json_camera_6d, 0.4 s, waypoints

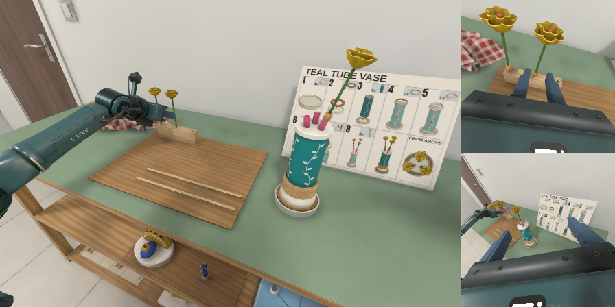R 378 -109 91, -26 -28 92, 96 -20 21, 110. L -216 -131 706, 32 -5 95, 93 21 -30, 30. Base. Head 14 34. Camera 417, 0 -83 -56
{"right": {"position": [0.378, -0.109, 0.091], "rotation": [-0.125, -0.939, -0.320, 0.957, -0.199, 0.210], "gripper": 0.110}, "left": {"position": [-0.216, -0.131, 0.706], "rotation": [0.180, -0.977, -0.116, 0.930, 0.207, -0.304], "gripper": 0.030}, "base": [0.000, 0.000, 0.000], "head": [0.251, 0.600]}

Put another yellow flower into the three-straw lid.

{"right": {"position": [0.377, -0.110, 0.091], "rotation": [-0.125, -0.939, -0.320, 0.957, -0.199, 0.210], "gripper": 0.110}, "left": {"position": [-0.198, -0.132, 0.757], "rotation": [0.185, -0.973, -0.139, 0.930, 0.219, -0.294], "gripper": 0.030}, "base": [0.000, 0.000, 0.000], "head": [0.250, 0.600]}
